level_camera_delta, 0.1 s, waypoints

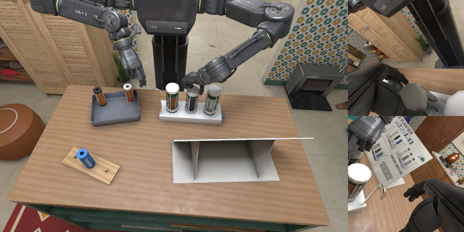R -131 526 573, 0 100 0, 52 0 -85, 74, tips 13 -4 105, 20 82 106, 6 82 106, -8 34 55, -18 33 50. L 90 601 583, 0 100 1, 71 0 -70, 56, tips 21 -5 105, 18 -74 105, 3 -73 105, -8 -36 47, -18 -35 43. Base. Camera 775, 1 80 59, 100 -2 0

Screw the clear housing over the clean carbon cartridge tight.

R499501501500501500499t500500500i500500500m500500500r500500500l500500500 L495455500500500500521t494512499i501489500m502487500r500501503l500501503 B500500500
